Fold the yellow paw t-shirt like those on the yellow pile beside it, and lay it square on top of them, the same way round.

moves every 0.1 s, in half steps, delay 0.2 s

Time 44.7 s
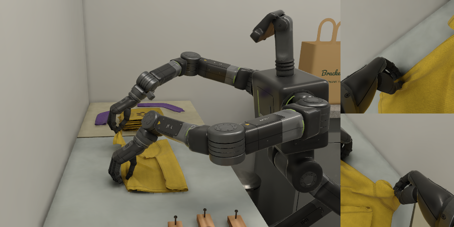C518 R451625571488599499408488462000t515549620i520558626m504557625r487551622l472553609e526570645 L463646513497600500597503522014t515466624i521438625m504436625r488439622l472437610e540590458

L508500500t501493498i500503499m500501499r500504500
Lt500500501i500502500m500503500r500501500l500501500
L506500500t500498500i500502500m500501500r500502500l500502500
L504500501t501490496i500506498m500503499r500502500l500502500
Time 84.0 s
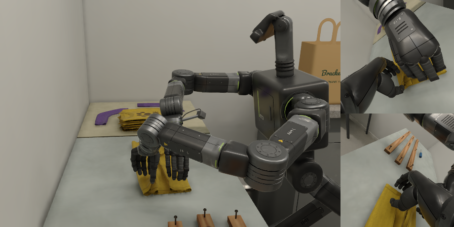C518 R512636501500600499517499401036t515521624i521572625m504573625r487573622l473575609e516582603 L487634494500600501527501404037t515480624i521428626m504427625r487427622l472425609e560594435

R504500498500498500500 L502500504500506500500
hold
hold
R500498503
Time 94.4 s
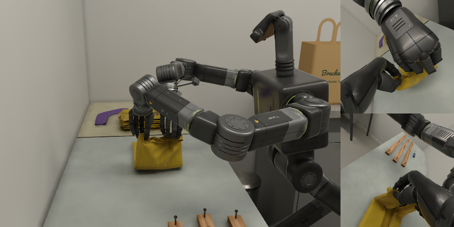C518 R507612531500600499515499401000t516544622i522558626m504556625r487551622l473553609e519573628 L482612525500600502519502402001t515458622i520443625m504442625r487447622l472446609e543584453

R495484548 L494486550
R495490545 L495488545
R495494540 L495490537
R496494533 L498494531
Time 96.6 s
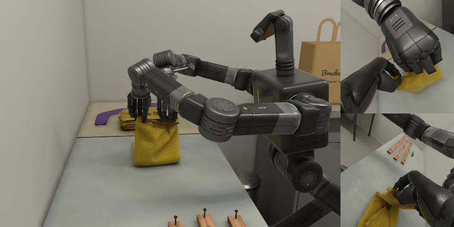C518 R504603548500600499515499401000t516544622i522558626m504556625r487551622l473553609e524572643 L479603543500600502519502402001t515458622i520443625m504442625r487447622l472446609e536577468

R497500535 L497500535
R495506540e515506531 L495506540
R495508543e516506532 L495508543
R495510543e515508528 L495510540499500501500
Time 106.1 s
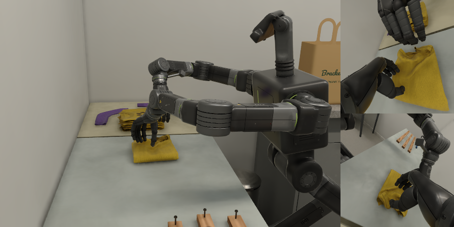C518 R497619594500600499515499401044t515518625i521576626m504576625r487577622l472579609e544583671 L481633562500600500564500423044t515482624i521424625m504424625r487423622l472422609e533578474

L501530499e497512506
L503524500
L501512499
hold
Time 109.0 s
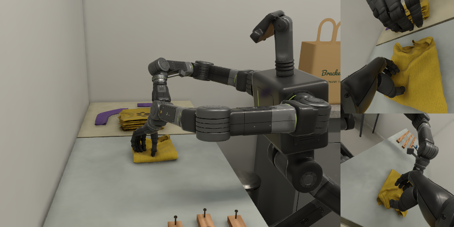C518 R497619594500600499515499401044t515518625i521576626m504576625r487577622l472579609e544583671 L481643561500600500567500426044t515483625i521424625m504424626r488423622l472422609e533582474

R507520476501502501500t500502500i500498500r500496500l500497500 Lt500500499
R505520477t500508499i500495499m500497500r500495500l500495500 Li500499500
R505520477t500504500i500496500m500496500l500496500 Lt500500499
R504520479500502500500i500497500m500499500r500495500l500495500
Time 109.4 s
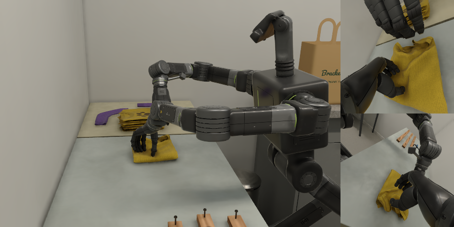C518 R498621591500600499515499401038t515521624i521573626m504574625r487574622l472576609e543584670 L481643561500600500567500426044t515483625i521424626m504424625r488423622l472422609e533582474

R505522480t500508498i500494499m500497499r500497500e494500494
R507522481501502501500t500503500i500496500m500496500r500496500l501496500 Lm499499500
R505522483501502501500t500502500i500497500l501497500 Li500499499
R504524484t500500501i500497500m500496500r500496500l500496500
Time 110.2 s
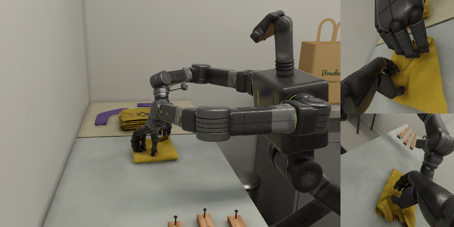C518 R499632584500600500512500401018t515530624i521563625m504564625r487563622l472565609e541586668 L481643561500600500567500426044t515483624i521423625m504424625r488423622l472422609e533582474

R503524494t501510497i500495498m500498499 Lm500499501
R501520499t500502500i500499500m500497500
R500516506t500505498i500497499m500498499 Lm501499500
R500510511t501511496i500494498m500497499r500496500l500496500
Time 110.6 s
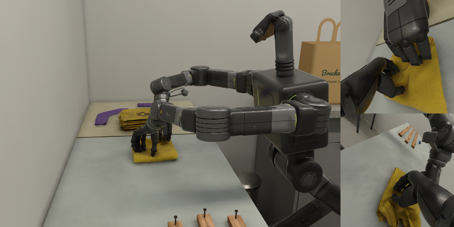C518 R499638582500600500512500401008t516537623i521558624m504561625r487560622l472562609e540589667 L481643561500600500567500426044t515482625i521423626m504424625r488423622l472422609e533582474

R500506520t499497501i500502501m500501501r500499500l500499500
R499500527t500502500i500499500m500499500r500497500l500497500
R498498531t501509497i499495499m500496499r500498500l500498500
R498498531t502515494i499492497m500495498r500497500l500497500 Lt500501500i500500499m500499501
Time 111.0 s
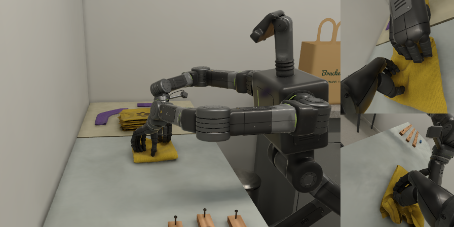C518 R499640585500600500512500401003t516540622i521557624m504559625r487558622l472560609e541590668 L481643561500600500567500426044t515482625i521423626m504423625r488423622l472422609e533582474

R498498528t501509497i500495498 Lt499501499
R498498528t500502499i500497499m500499500r500498500l500498500
R498498528t500498501i500498500m500501501 Li500500501
R498498531t499489504i500504501m500505502r500505500l500505500 Lm499499500
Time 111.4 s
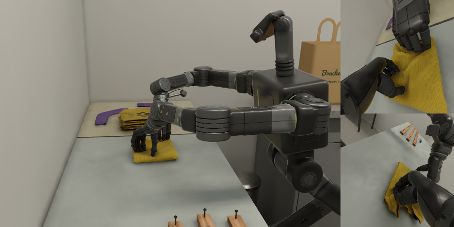C518 R498640592500600500512500401000t516546621i521555624m504555623r487555622l472557609e545590671 L481643561500600500567500426044t515483624i521424625m504424625r488423622l472422609e533582474

R498496531i500504501e514494511
R500498520m500503501r500505500e509490508 Lt501500500
R502498507e503494503
hold
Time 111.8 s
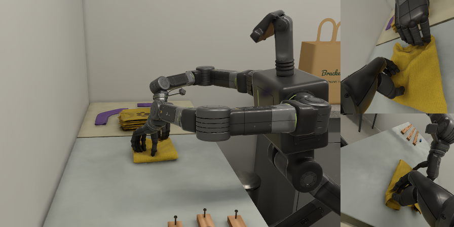C518 R497640598500600500512500401008t515536624i521559625m504559625r487559622l472561609e548590673 L481643562500600500567500426044t514483624i521424626m504424625r488423622l472422609e533582474

hold
Li500499500
L501496499t500500501m500499501
hold
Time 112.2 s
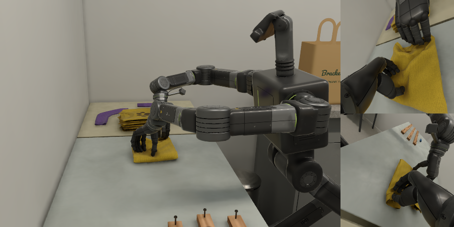C518 R497640598500600500512500401009t515535625i521559625m504559625r487560622l472561609e548589674 L481643561500600500567500426044t515483624i521424626m504424625r488423622l472422609e533582474

R501496501t500499500l500501500
R499498513 Lt500499500m501499500
R498498526i500501500r500501500
R496500530
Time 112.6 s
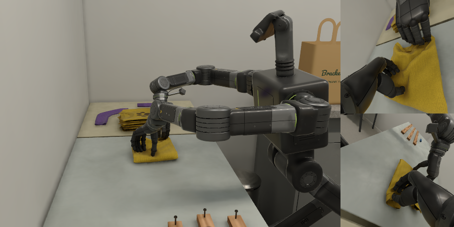C518 R497640599500600500512500401010t515535625i521559625m504559625r487560622l472562609e548589674 L481643561500600500567500426044t515483625i521424626m504424626r488423622l472422609e533582474

R498498528t500499500m500501500 Li500500499
R496498527500502500500
R495496526t500499500i500501500m500501500r500501500l501501500
R495490526m500501500 Lt500501500
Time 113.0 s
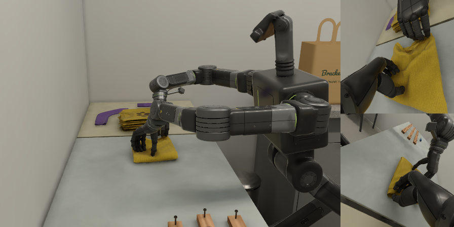C518 R497640605500600500512500401011t515534625i521560625m504560625r487561622l472562609e550589675 L481643561500600500567500426044t515482625i521424625m505423625r488423622l472422609e533582474

R495482523t500499500i500502500m500502500r500502500l500502500
R493476516i500501500r500501500 Lm499500500
R493474507500498500500t500498500i500502500m500502500r500502500l500502500 Li500499501
R493474502500496500500 Li500500501
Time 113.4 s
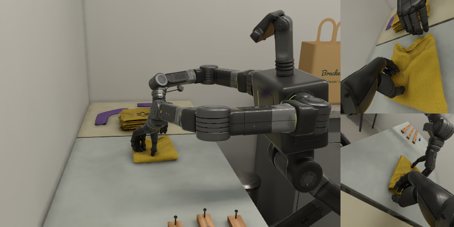C518 R495638610500600500511500401014t515533625i521561625m504562625r487562622l472564609e552589677 L481643561500600500567500426044t515483625i521424625m504423625r488423622l472422609e533582474

R494474497501496499500t500497500i500503500m500502500r500503500l500503500
R491474495501496499500r500502500l500502500 Lt500500499
R491472492500496500500t501497500i500502500m500503500r500502500l500503500
R491470489501494501500
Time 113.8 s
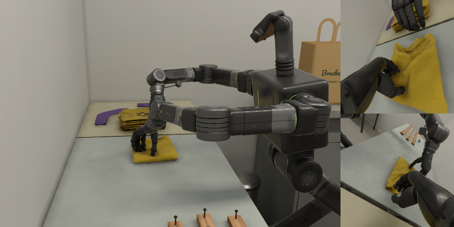C518 R493634610500600500514500401019t514530625i521564625m504564625r487565622l472566609e551588676 L481643561500600500567500426044t515483625i521424626m504424625r488423622l472422609e533582474

R493470487501496501500t500497500i500502500m500503500r500502500l500503500
R490470482500496500500t500498500i500502500r500502500l500502500e481486485
R491472480500496500500 Lt500500501
R494480486
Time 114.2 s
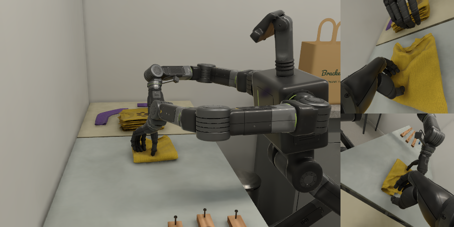C518 R491628608500600500517500401024t515527625i521566625m504567625r487567622l472569609e548587674 L481643561500600500567500426044t515483624i521424626m504424625r488423622l472422609e533582474

Lm501499500
hold
hold
hold
L503496497
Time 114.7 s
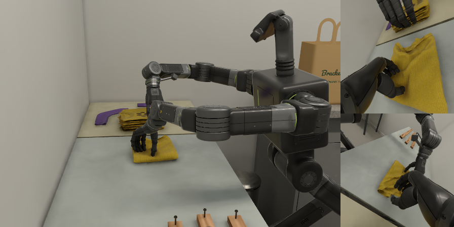C518 R490625606500600500518500402026t515527625i521567625m504568625r487568622l472570609e545585672 L481643561500600500567500426044t515483625i521424626m504423625r488423622l472422609e533582474

R500494497500498500500 L503482497500498500500
R497492497500496500500t500499500i500501500r500501500 L504464496500496500500i501499500m499500500
R494490494 L506454494501496501500
R494490494500496500500m500501500l500501500 L508456491501494501500i500500499
R494490492t500499500 L508462489500492500500i499501500
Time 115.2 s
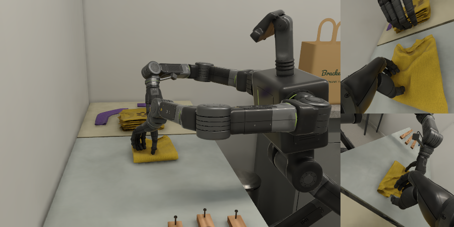C518 R489625606500600500520500402026t515526625i521567625m504568625r487568622l472570609e545585671 L481640561500600500568500426045t515483625i521424626m504423625r488423622l472422609e533580474

R493492493500496500500i500501500m500501500r500501500l500501500 L510466487500490500500
R490494493500496500500 L511470483500482500500
R489492492500494500500t500499500i500501500m500501500l500501500 L515476478500472500500
R486492489 L519476471500466500500e511468483
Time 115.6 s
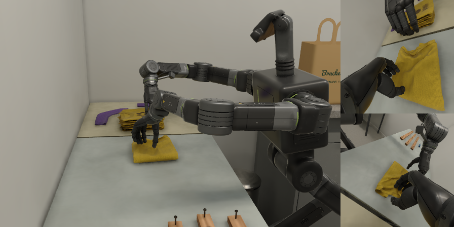C518 R488624605500600500522500402028t515525625i521568625m504568625r487569622l472571609e543584669 L482632559500600500571500430044t515483625i521424625m504423625r488423622l472422609e534576471

R484492488501496501500t500499500i500501500m500501500r500501500l500501500 L525478466500466500500
R481492488501494501500 L526478461500466500500
R480492486t500499500i500501500m500501500l500501500 L527480460500466500500
R481492485499496501500 L527482460500466500500
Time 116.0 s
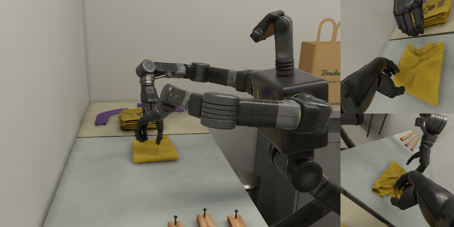C518 R485623604500600500525500403030t515525625i521569625m504569625r487570622l472572609e539584666 L486628554500600500585501447044t515483625i521424626m504423625r488423622l472422609e537570468

R481494485499496501500t500498500i500501500m500501500r500501500l500501500 L529484461499468499500
R483494483500494500500 L530484465499468499500
R481494482i500501500m500501500r500501500l500501500 L528488471500466500500e508478494
R483494481500496500500 L525490480500466500500
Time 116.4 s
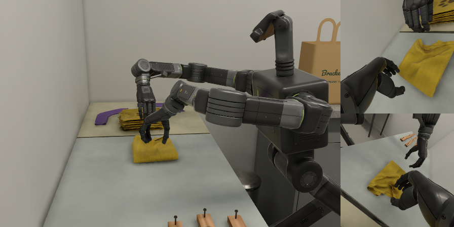C518 R480622601500600499528499404032t515524624i521570625m504570625r487571622l472573609e535584662 L491625546499600500595501468044t515483625i521424626m504423625r488423622l472422609e540567463

R485496481501494501500r500501500l500501500e481492474 L522494485500466500500
R488498478501494501500e480492472 L522496494499466499500
R490498473500494500500t501499500i500501500m500501500l500501500e482494472 L520498500499464499500
R489500468500494500500 L520500502499464499500
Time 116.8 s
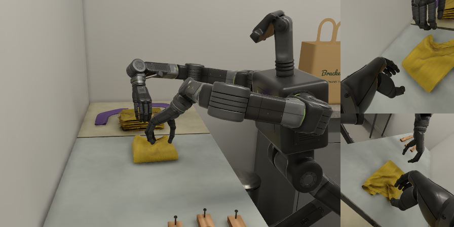C518 R476621598500600500532500405034t514523624i521571625m504571625r487572622l472573609e531583656 L496623542499600500600501491044t515483625i521424626m504423625r488423622l472422609e541563463

R489500465500494500500 L518500504500462500500
R491502458500494500500t500499500 L520502502500462500500
R492502453499492501500r500501500l500501500 L520502505500462500500
R495504451500492503500 L518502504500464500500
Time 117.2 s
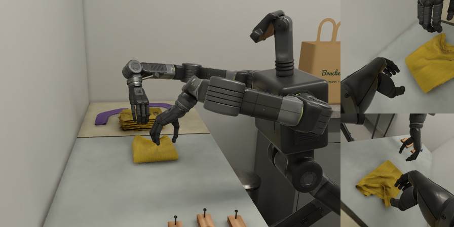C518 R474622592500600500536500407035t515522624i521572625m504572625r487572622l472574609e527582651 L499623542500600500599500517044t515483625i521424626m504423625r488423622l472422609e538561469

R495504451501494501500t500499500i500501500m500501500 L517502505500464500500
R496506449500494500500 L514504505500462500500e490496543
R499506449500494500500r500501499l500501500 L513504507500462500500e490498545
R502506449500494500500 L509504505500464500500
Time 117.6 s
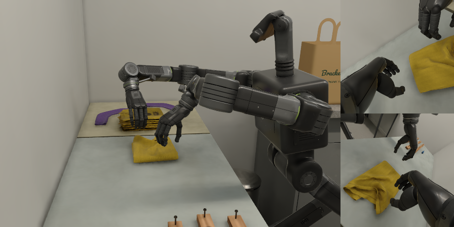C518 R472623583500600500540500408036t515521624i521572625m504572625r487573622l472575609e523583643 L503624543500600500591500542044t515483625i521424626m504423625r488423622l472422609e536561476

R503506450500494500500 L507506507500464500500
R505506452501494499500 L503506506500468503500
R508508455503494497500 L503506508503474506500
R509510453504494496500 L502508510504476507500e498494528
